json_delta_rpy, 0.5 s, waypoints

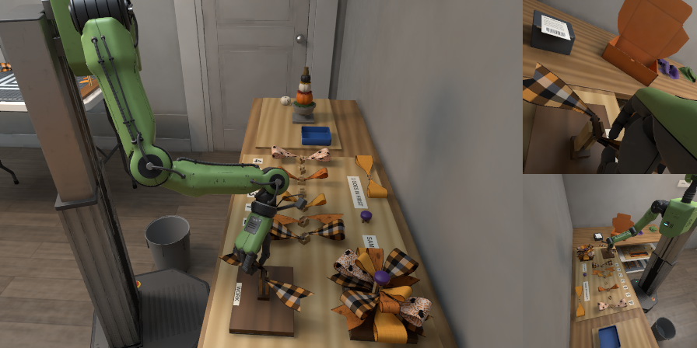R 327 -469 908, 4 -7 -100, -80 -60 1, 5, tips 18 32 107, 18 60 108, 6 44 67, -10 41 60. Base. Camera 155 -1080 1593, 24 81 -54, 96 -29 0

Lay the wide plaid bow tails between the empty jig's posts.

{"arm": {"position": {"x": 0.0, "y": 0.0, "z": -6.0}, "rotation": {"roll": 0.1, "pitch": -0.1, "yaw": 0.0}, "grip": 0.00, "thumb": {"thumb_x": 0.0, "thumb_y": 3.4, "thumb_z": -1.6}, "index": {"index_x": 0.2, "index_y": -3.0, "index_z": -1.5}, "middle": {"middle_x": 0.0, "middle_y": 0.0, "middle_z": -0.1}, "ring": {"ring_x": 0.0, "ring_y": 0.0, "ring_z": -0.1}}, "base": {"forward": 0.0, "left": 0.0, "turn_left": -0.1}}
